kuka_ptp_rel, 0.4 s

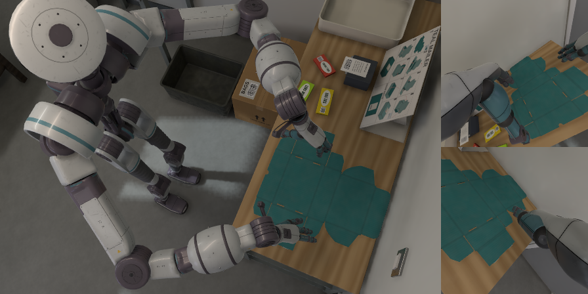R joints 60 37 -56 88 53 -75 19, 730 -172 921, -25 -9 -96, 89 36 -26, 33, tips 72 128 92, 37 174 124, 6 190 126. L joints 75 41 -63 103 54 -89 51, 705 145 1097, -19 2 -98, -98 4 19, 119, tips 21 22 147, 30 -127 154, 6 -128 154. Torso joints 562. Base. Camera 783 -402 2535, -23 28 -93, 91 39 -11

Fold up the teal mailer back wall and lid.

R: PTP_REL {A1 -1.41, A2 1.01, A3 -0.21, A4 0.50, A5 0.69, A6 1.84, A7 -2.92}
R: GRIP(33.3)
L: PTP_REL {A1 -3.24, A2 1.07, A3 -0.41, A4 -8.83, A5 2.04, A6 5.06, A7 -8.56}
L: GRIP(100.6)
L: SET_thumb({thumb_x -0.2, thumb_y -13.1, thumb_z 4.9})
L: SET_index({index_x -0.1, index_y 12.4, index_z 0.3})
L: SET_middle({middle_x 0.1, middle_y 12.7, middle_z 0.2})
